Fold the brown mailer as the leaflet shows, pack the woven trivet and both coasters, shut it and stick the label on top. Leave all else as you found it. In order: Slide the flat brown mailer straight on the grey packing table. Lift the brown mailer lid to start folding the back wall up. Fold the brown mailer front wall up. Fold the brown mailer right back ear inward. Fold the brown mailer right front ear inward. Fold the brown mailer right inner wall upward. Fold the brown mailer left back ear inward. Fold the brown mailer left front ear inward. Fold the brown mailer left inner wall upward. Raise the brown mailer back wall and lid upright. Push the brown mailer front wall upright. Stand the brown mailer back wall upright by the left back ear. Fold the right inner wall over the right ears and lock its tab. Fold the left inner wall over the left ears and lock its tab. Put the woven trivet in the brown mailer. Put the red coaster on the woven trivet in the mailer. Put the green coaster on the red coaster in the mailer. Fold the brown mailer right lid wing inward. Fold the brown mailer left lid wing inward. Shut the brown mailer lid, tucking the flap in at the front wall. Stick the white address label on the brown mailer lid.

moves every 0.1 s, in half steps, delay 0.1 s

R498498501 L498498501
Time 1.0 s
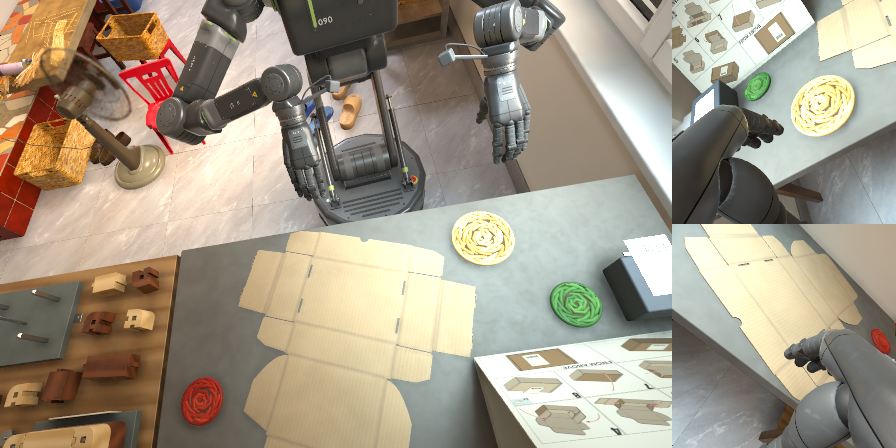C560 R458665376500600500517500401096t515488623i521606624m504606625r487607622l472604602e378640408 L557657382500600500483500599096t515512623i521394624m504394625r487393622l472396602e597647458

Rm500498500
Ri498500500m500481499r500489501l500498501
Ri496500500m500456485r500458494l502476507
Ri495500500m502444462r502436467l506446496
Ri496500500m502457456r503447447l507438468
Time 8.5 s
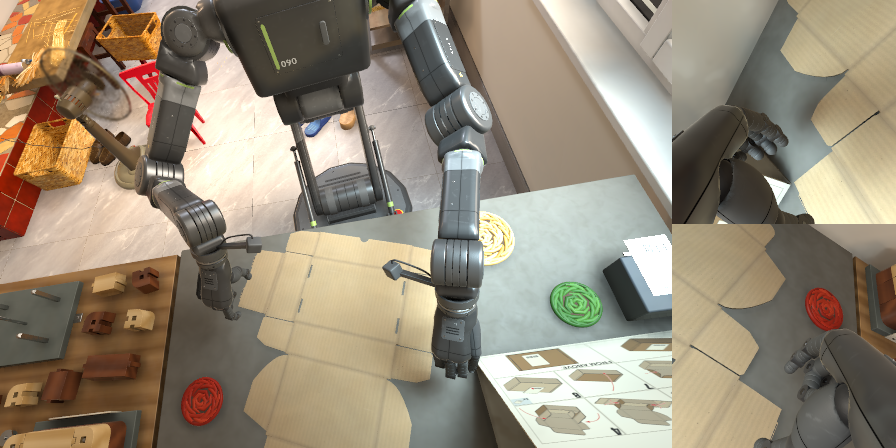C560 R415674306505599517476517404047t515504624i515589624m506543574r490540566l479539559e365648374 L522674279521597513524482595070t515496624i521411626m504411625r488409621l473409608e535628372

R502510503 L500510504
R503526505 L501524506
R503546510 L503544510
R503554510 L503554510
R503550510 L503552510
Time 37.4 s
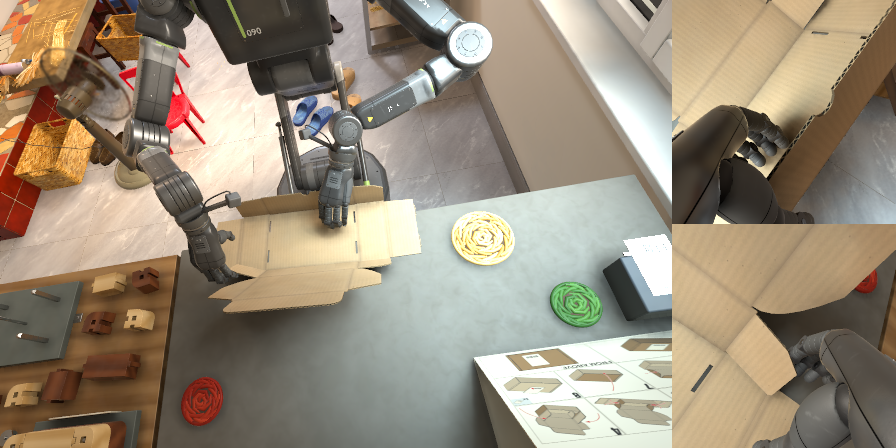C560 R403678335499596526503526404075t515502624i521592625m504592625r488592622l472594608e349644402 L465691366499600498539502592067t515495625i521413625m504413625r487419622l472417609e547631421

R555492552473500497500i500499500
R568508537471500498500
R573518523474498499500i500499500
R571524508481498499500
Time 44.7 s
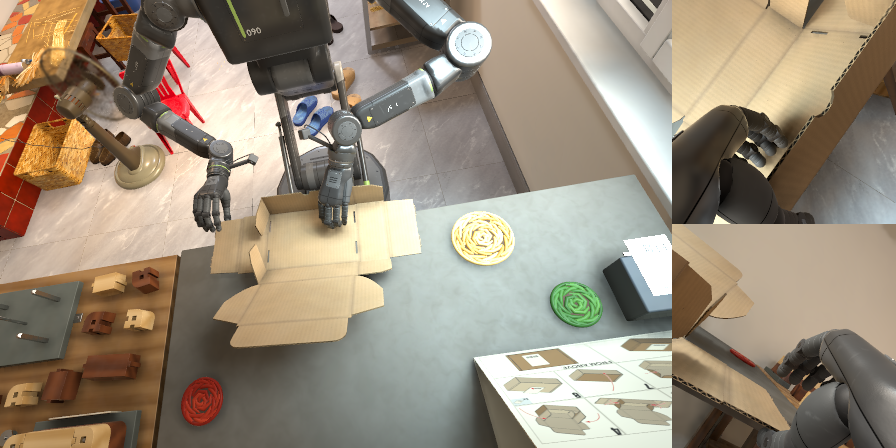C560 R388686360506557418504418443054t515512624i521581626m504581625r488582622l472584609e321653453 L464691366499600498539502592068t515495625i520412625m503412625r487419622l472417609e546631421

R521408497500470500500e450436478
R532410496505468501500t500498500i500503500r500503500l500502500e455434470
R546414492511468503500t500495500i500505500m500505500r500505500l501501500e467442463 L500510504510500497500
R558420488516470504500t500497500i500503500m500503500r500503500l500502500e482456457 L502508503513502495500
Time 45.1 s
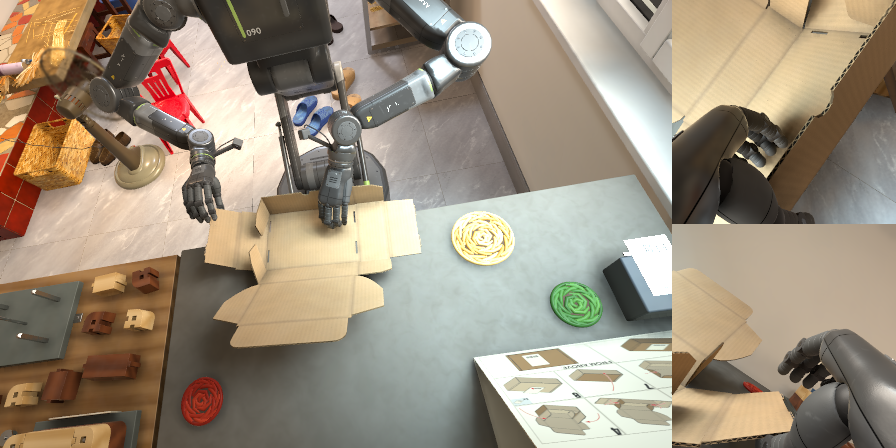C560 R394669359522559423517420443062t515507624i521585626m504584625r488585622l472587609e313641448 L464691366500600499538501592068t515495625i520412625m503412625r487419622l472417609e546631420

R570432485525478507500t500492500i500507500m500507500r500507500l501504499e499472438 L502508503515502494500
R580440482531484510500t501497501i500503500m500503501r500503500l500503499 L500508504516502496500
R583458485533490513500t501494500i500506500m500506500r500506500l500506498 L500508504516500496500
R578474488533492513500i500503500r500503500 L502508503515502494500
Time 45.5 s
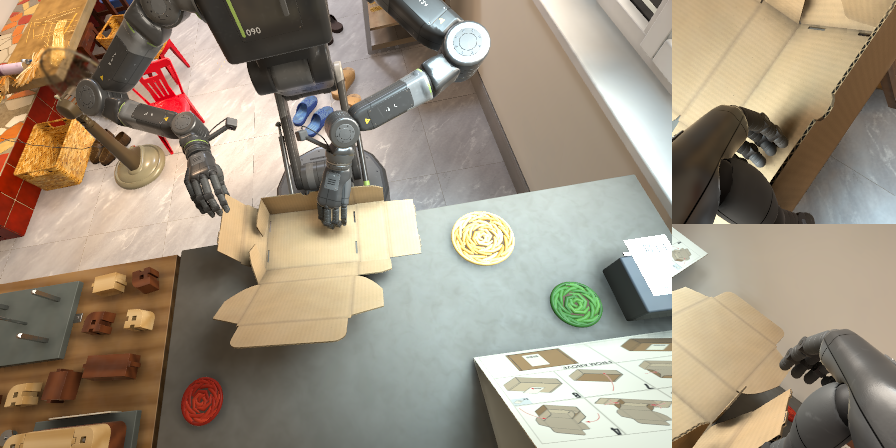C560 R409658356526574438529433432076t514499624i521590626m504590626r488591622l473591608e316638433 L464690366502600506539494592068t515495625i520412625m503412625r487419622l472417609e545629418

R562486492528494512500t502497500i500504500m500504500r500504500l500505499
R547492494521496509500t502499500l500502500
R538500494516498507500t502501501l500501500 L501512506506500499500
R534504492513498506500t502502501
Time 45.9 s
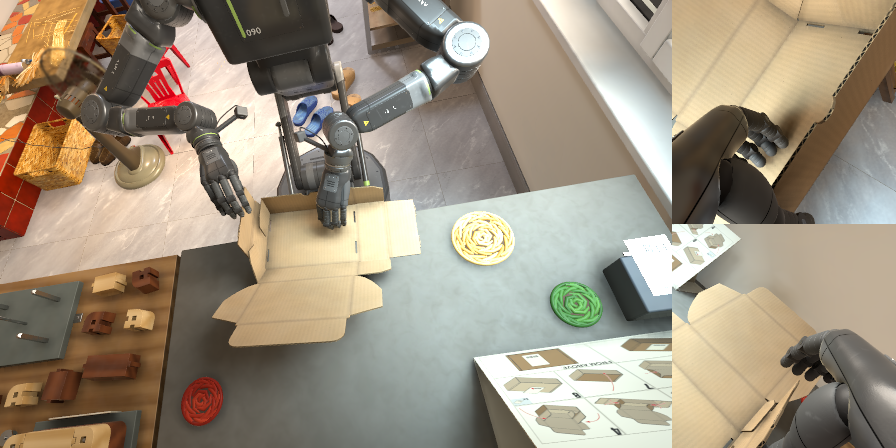C560 R419656355522585451536447423084t514495624i521594626m504594626r487595622l472595607e324639420 L464690366504600508540491591067t515495625i521413625m504413625r487419622l472417609e544628417

R538510490515498505500t502503501
R546514488516498507500t502504501e545504454
R547520489516498507500t502504500e549508456
R544526489513500506500t502505500e546512464
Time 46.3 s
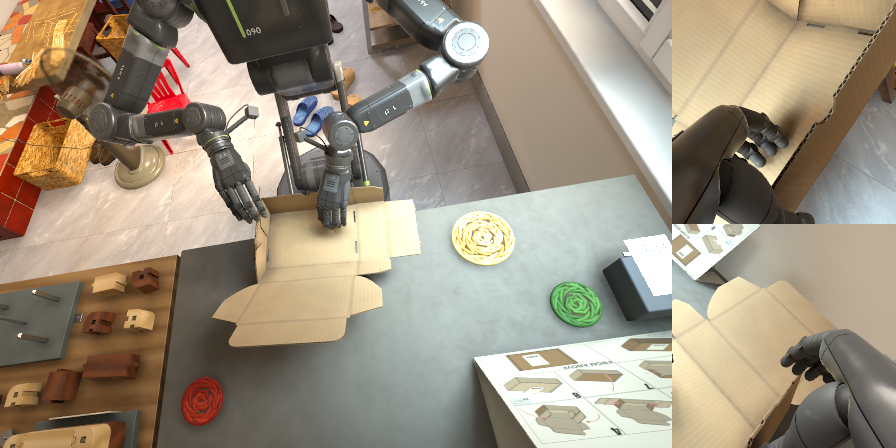C560 R427659354519590461539457419083t514495624i521594626m504594626r487595622l473595607e332640411 L464690366504600508539491591067t515495625i521413625m504413625r487419622l472417609e544628417

R540536489512500505500e542516476
R532540488509500504500t504507501e537516484
R526540490508502502500t505507501e529516490
R518534492506502503500t505507501
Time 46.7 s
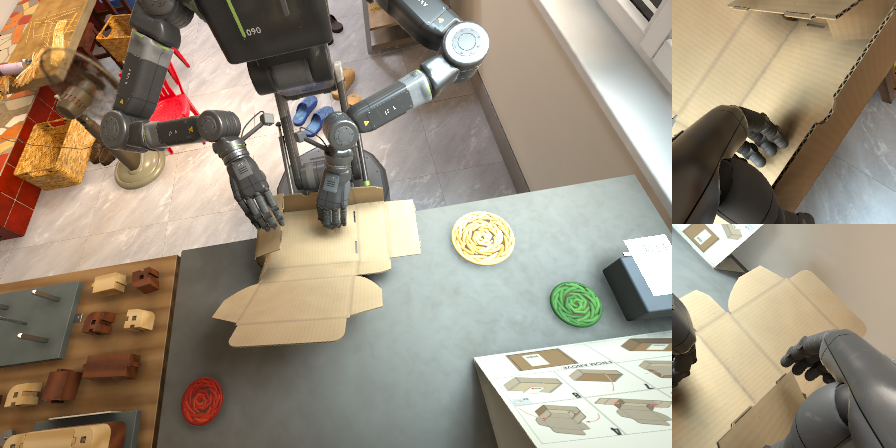C560 R434666352515594468541465416080t514498624i521594626m504594626r487595622l473595607e340642407 L464690366503600508539491591067t515495625i521413625m504413625r487419622l472417609e544628417

R502508496
R487482501499500498500
R475454505495500496500
R472444511t501500500
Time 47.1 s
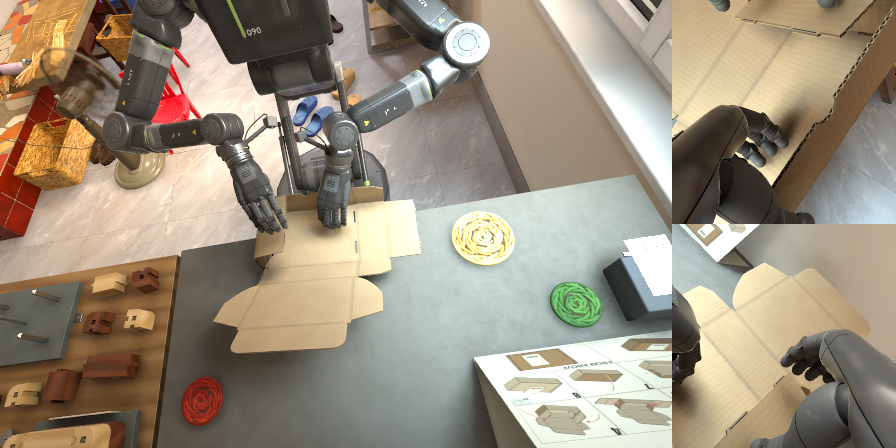C560 R432664352515594469541465416075t517503625i521594626m504594626r487595622l473595607e339641407 L464690366503600508540491591067t515495625i521413625m504413625r487419622l472417609e544628417

R476450530503504501500
R483466547510506506500t500498500
R492482551513506506500t499497500
R497492543513504506500t499497500
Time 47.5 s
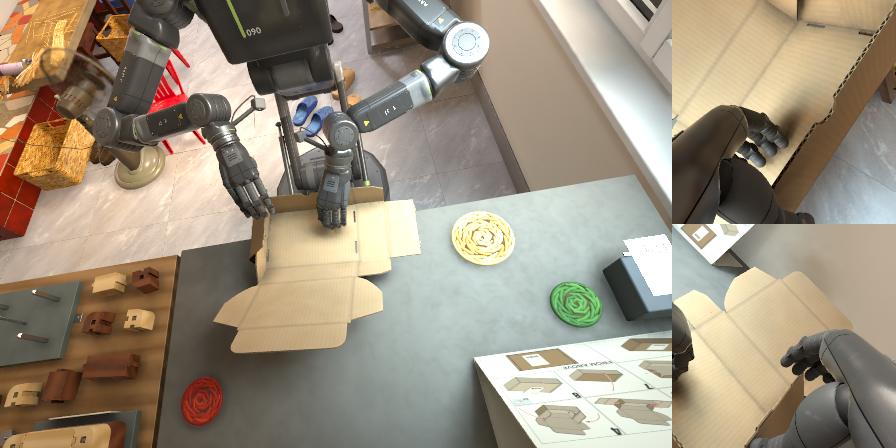C560 R428657360512595473539470413077t517502625i521594626m504594626r487595622l473595607e337638406 L464690366503600508539491591067t515495625i521413625m504413625r487419622l472417609e544628417

R499498526t499497500e504492491
Rt499499500e500492493
Rt499499500
Rt499500500
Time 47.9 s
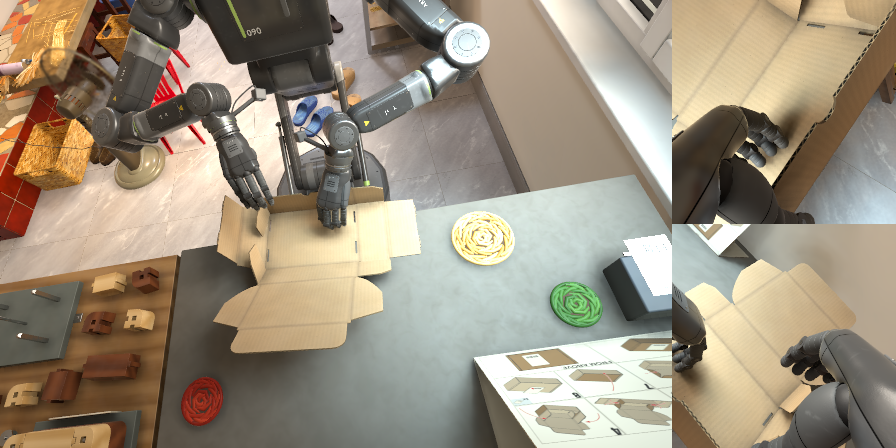C560 R428657363510597476539474412080t516499625i521594626m504594626r487595622l473595607e337637405 L464690366503600508540491591067t515495625i521413625m504413625r487419622l472417609e544628417

hold
hold
R502512503505498501500t499502500i500498500m500498500r500498500l500497501
R507528508510498506500t500504500i500496500m500495500r500496500
R510552513517496509500t500504500r500496500
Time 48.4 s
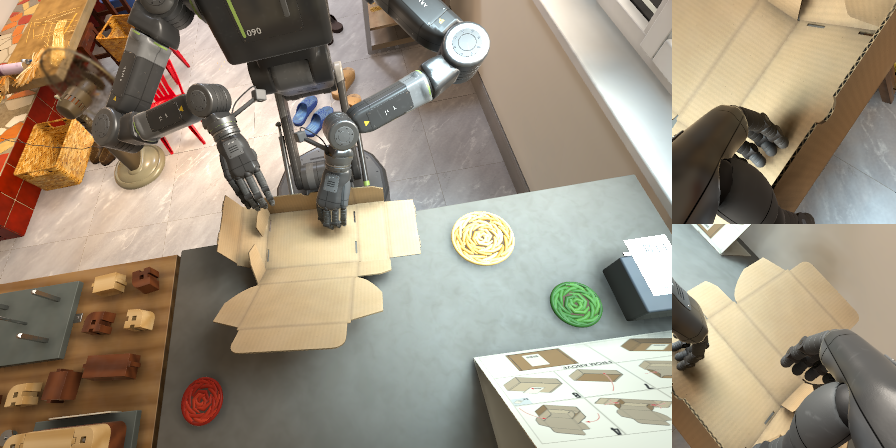C560 R428659364509597479540477411077t515501625i521593626m504592626r488593622l473591609e338638405 L464690366503600508539491591067t515495625i521413625m504413625r487419622l472417609e544628417

R512570514519494510500t500501500i500501500m500500499r500497500
R509586508518494508500t500512500i500495500m500497499
R505592501512496505500t500501500i500499500m500499500
R502592492t500509500i500496500m500497500
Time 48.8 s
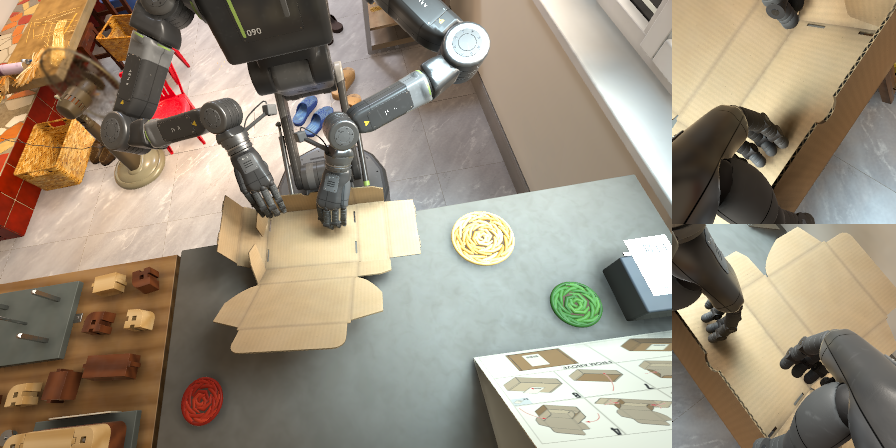C560 R430673366504599490544489411067t515507625i521590626m504590625r488590622l473589609e340641406 L464690366503600508540491591067t515495625i521413625m504413625r487419622l472417609e544628417

R500586488t500496500i500501500m500500501e500524521
R500570488m500501500
R499550491
R499536498
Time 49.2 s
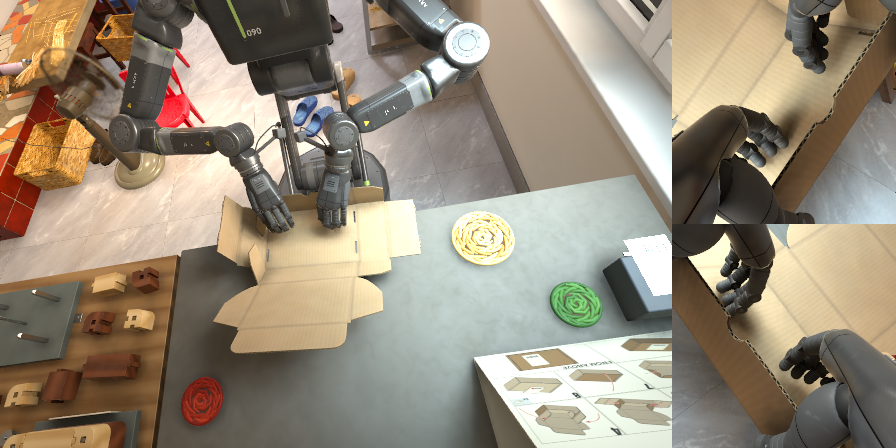C560 R430690364504600491544491411069t515505625i521589626m504589625r488590622l473589609e341647410 L464690366503600508540491591067t515495625i521413625m504413625r487419622l472417609e544628417

R500526504500500500500 L502510508
R501514506 L502504508500500500500
Rt500503500i500499500m500499501r500495500l499498500 L504494507495500503500
Rt500506500i500497500m501497501r500494500 L504478507491500505500i500498500m500499500r500491500l500491499
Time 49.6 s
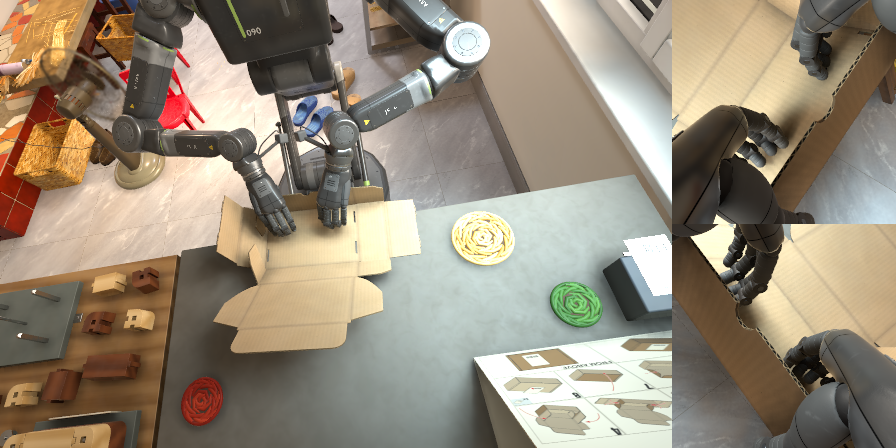C560 R430692364505599490544489411070t515505625i521590626m503590624r488589622l473588609e341648411 L465690366503600506540493592066t515495625i521414625m504413625r487419622l472417609e545628418

L505456504490502503500t500501499
Rt500505500i500496500m501496501r500497500l499501499 L502430508492502502500m500497500e518468503
R499510505t500504500i500495500m501495501r500497500l499501499 L503412505495500503500t500503500i500496500m500496500r500495500l500496499e517456497
Rt500504500i500495500l499500498 L517412486499492503500t500503500i500497500
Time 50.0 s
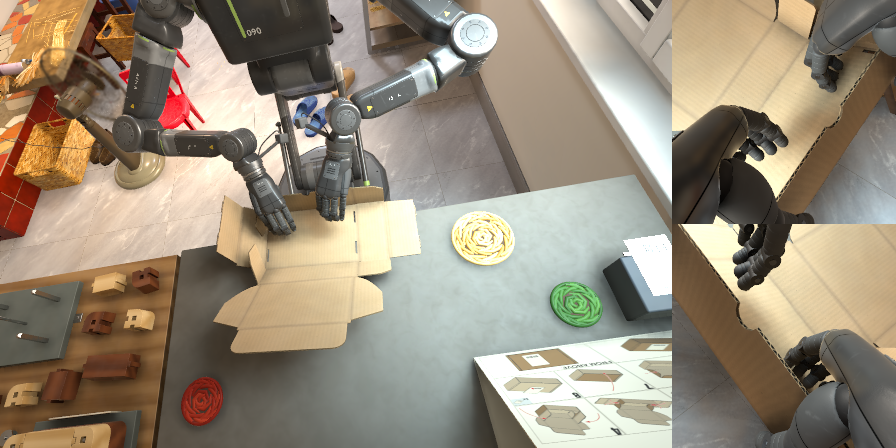C560 R430692364505599489544488411062t515511625i521588625m503589625r488584622l473583611e341648412 L465677367500600500540500592070t515496624i521411625m504410625r487410622l472408608e549623419

Rr500497500 L533428461504486500500
Rt500501500m501494500r500497500l500499498 L551452432508480498500
Rt500499500 L558478416510478497500
L562492407511476499500
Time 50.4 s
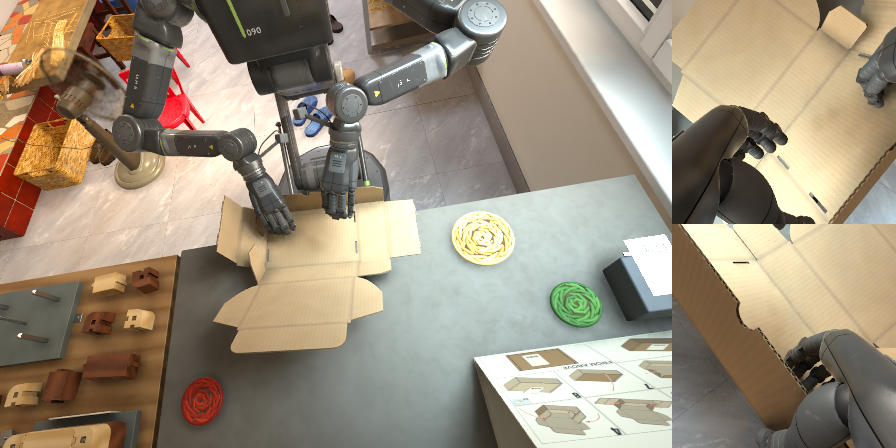C560 R431692364505599489544488411060t515512625i521587625m504589625r488580622l473582609e341648412 L474667356501600505529495596075t515498624i521408625m504408625r487408622l472406607e549617417

Rt500498499i500498500 L564494406509474499500e483482478
R499512505t500499500 L564492406508474498500
R499512505503500501500t500499500m500496501 L563494409510476497500
Rt500499500i500499500 L561492410510476497500
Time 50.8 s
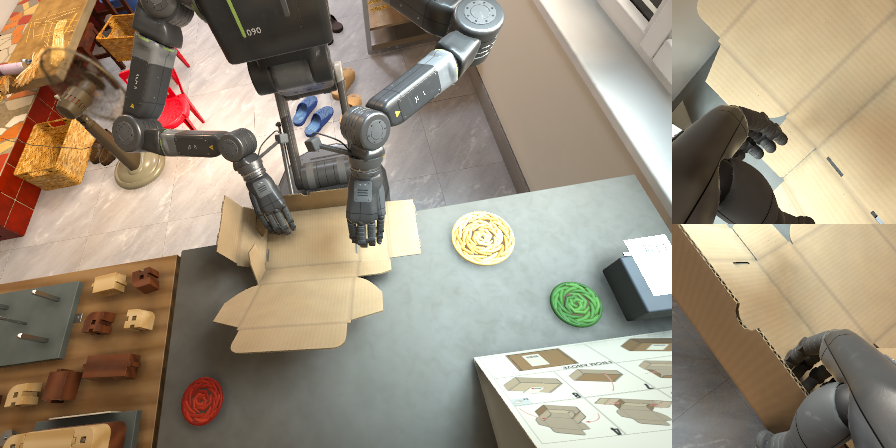C560 R431692364505599489544487411062t515510624i521586625m504588625r488580622l473582609e340648412 L487666337500599512512488599075t515498624i521408625m504408625r487408622l472406607e545614412

L556494417508478498500
L544494436505482497500
L532496456503486498500
L517496477
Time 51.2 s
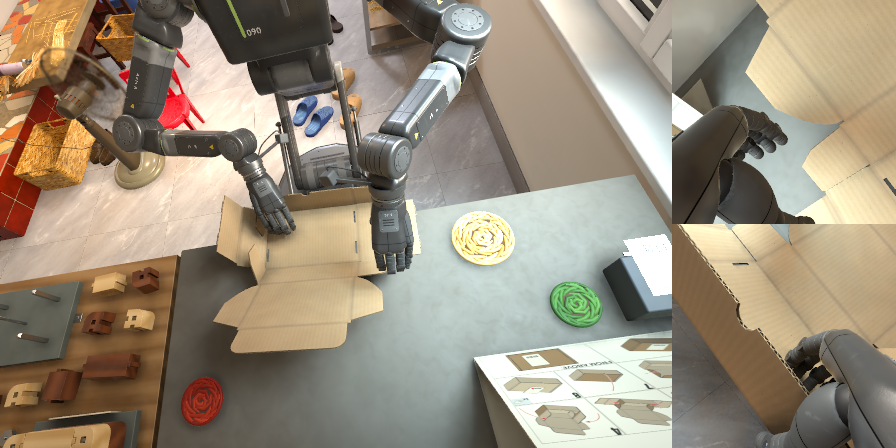C560 R431692364506599488544487411062t515509624i520586625m503588625r488580622l473582609e340648412 L496666324499598518499482598075t515498624i521408625m504408625r487408622l472406607e538612407

hold
hold
hold
hold
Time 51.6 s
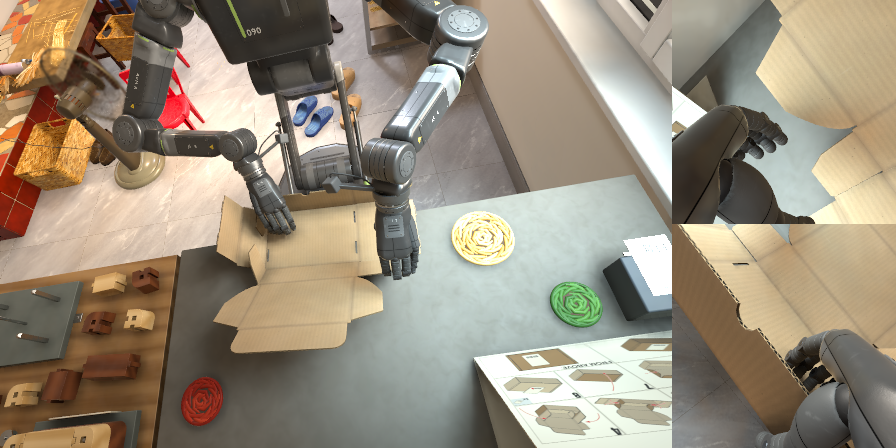C560 R431692364506599488544487411062t515509624i520586625m503588625r488580622l473582609e340648412 L497665323499599517498483598075t515498624i521408625m504408625r487408622l472406607e538612406

hold
L498498501
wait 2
L498514497504500500500
L498534492509500499500
L495560491514500501500
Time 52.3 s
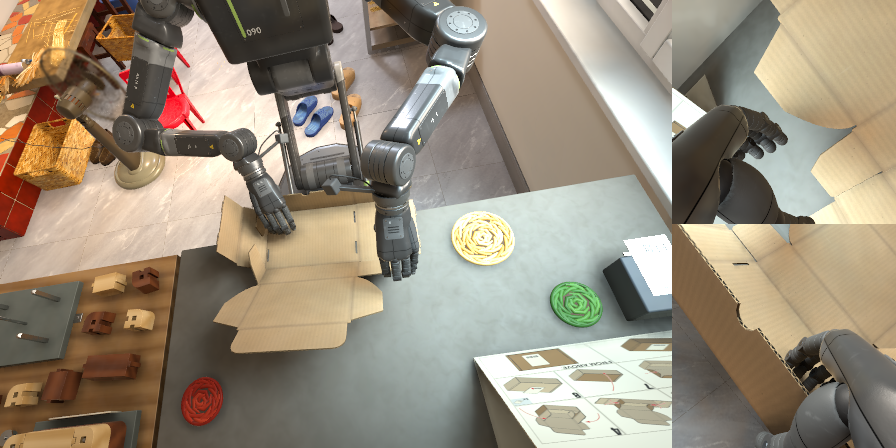C560 R431692364506599488544487411062t515509624i521586625m503588625r488580622l473582609e340648412 L497669322500598520498480598075t515498624i521408625m504408625r487408622l472406607e536613405

L493572495516500500500
L493572508516500500500e471522489
L493558525512500500500
L496534537
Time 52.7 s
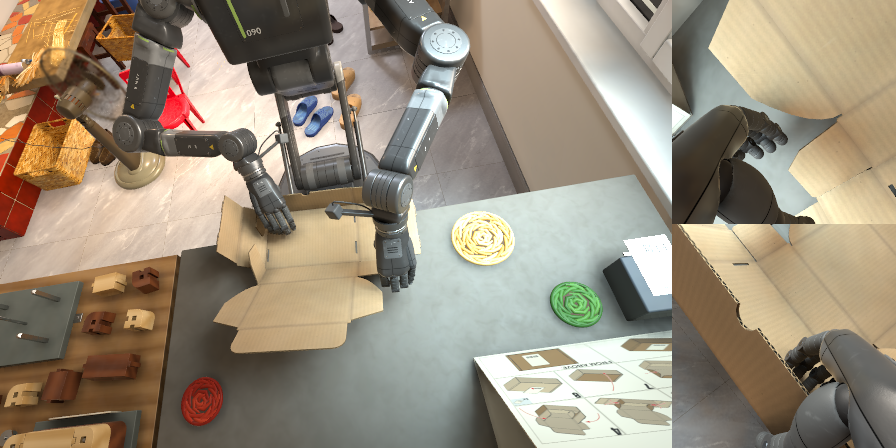C560 R431692364506599488544487411062t515509624i521586625m503588625r488580622l473582609e340649412 L496682324499595530498470595075t515498624i521408625m504408625r487408622l472406607e530618403

L495512544
L499488542
L500476539
L494466542497500499500
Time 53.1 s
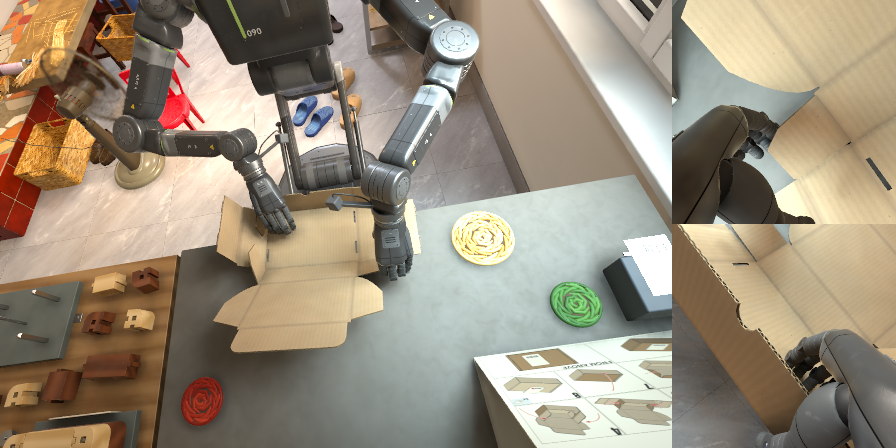C560 R431692364506599488544487411062t515509624i521586625m503588625r488580622l473582609e340649412 L495682332499595530498470595075t515498624i521407625m504408625r487408622l472406607e537619407

L488464548493500500500
L475468553484500500500
L460476555477500500500
L443492549472502500500i501502500
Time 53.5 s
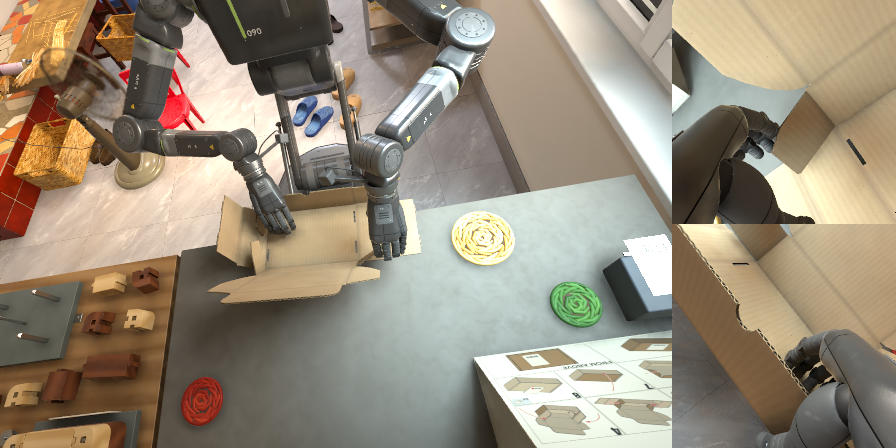C560 R431692364506599488544487411062t515509624i521586625m503588625r488580622l473582609e340649412 L491676341500598520497480598075t515498624i520407625m504408625r487408622l472406607e545618413

L430506535472502500500i501502501e500516507
L426516519475500501500e482522492
L425524506479500500500e467526482
L435530496488500500500
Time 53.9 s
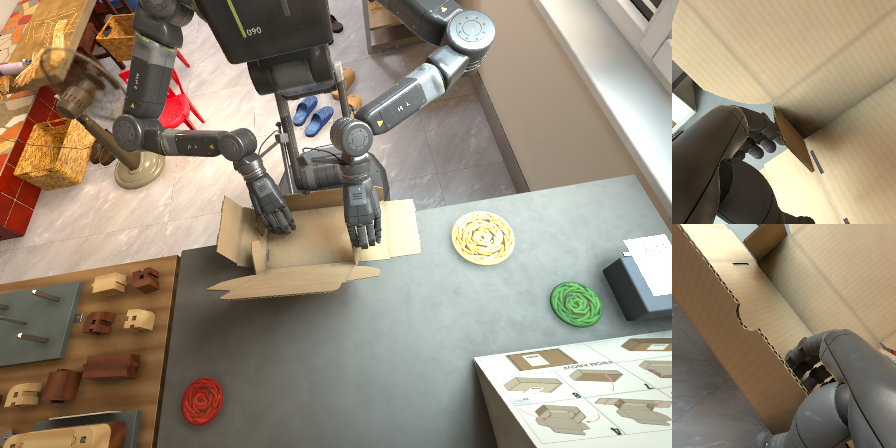C560 R431692364506599488544487411062t515509624i521586625m503588625r488580622l473582609e340649412 L477679345500600503497497600075t515498624i521409626m504408625r487408622l472406607e542622412

L445532488
L462532485497500499500
L474528487i501500499
L489518493
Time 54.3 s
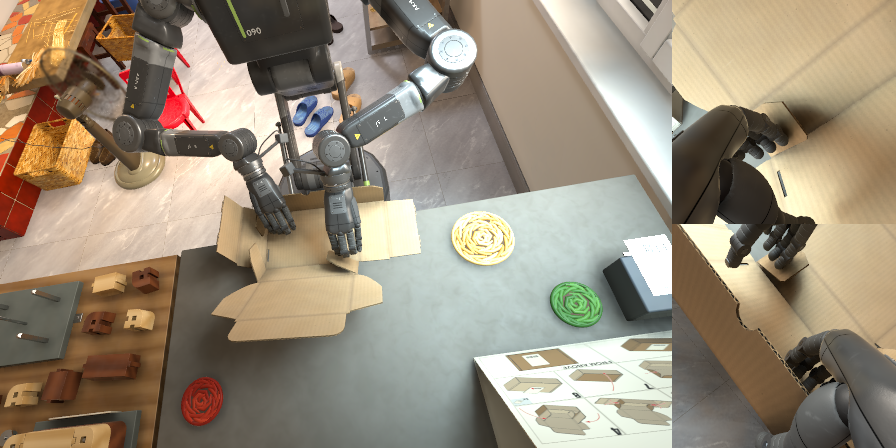C560 R431692364506599488544487411062t515509624i521586625m503588625r488580622l473582609e340648412 L468685342500600500497500600074t515498624i521410626m504408625r487408622l472406607e535627409

Li500499499
Li500498500
hold
Li500498500
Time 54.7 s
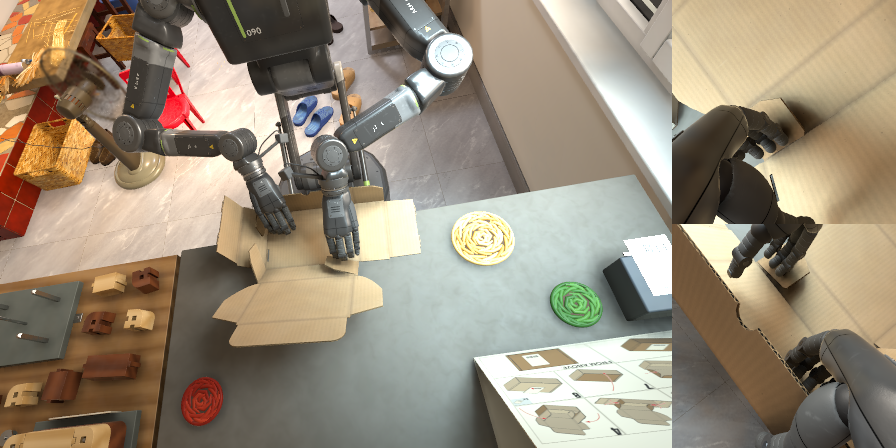C560 R431692364506599488544487411062t515509624i521586625m503588625r488580622l473582609e340648412 L468686342500600500497500600075t515498624i521409625m504408625r487408622l472406607e534627409

hold
hold
L501498502
L510490510i499498500
L527482519
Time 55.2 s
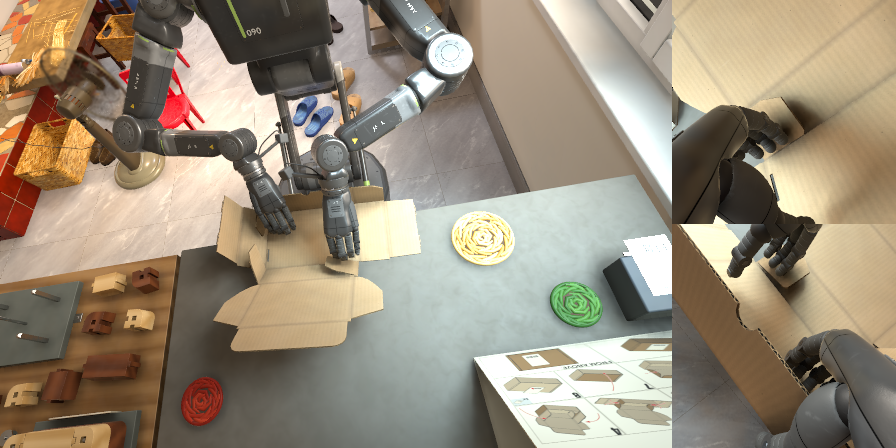C560 R431692364506599488544487411062t515509624i521586625m503588625r488580622l473582609e340648412 L468686343500600500497500600075t515498624i521408625m504408625r487408622l472406607e535627409

L555476524
L577478525t500497500i500503500m500503500r500502500l501502501e565474541
L595488529t500491500i500509500m500508500r500508500l501508502
L601502535t500495500i500502500m500501500r500505500l501505502
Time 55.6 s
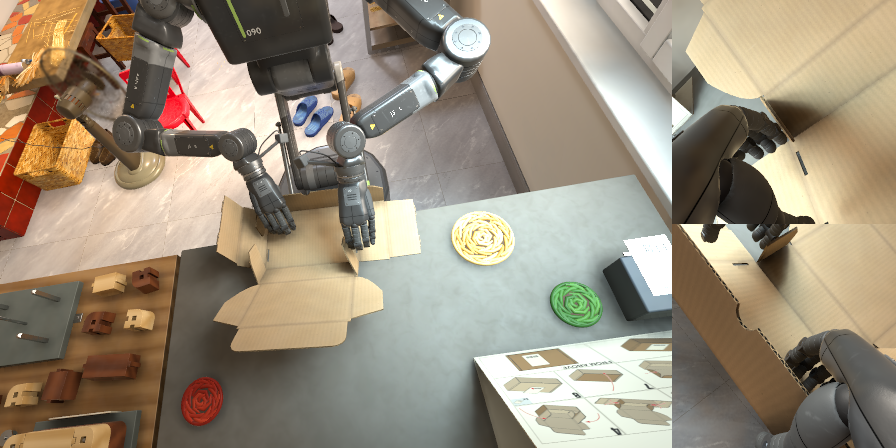C560 R431692364506599488544487411062t515509624i521586625m503588625r488580622l473582609e340648412 L482682348500600499497501600070t515495624i521410625m504411625r487410622l473409608e547623417

L601514544t501480499i500510500m500505499r500505500l500505501
L592516549t500498500i500504500m500503500r500502500l500504500
L565512562t500497500m500505500r500505500
L532506572i500502500m500505501l500503500e539486556
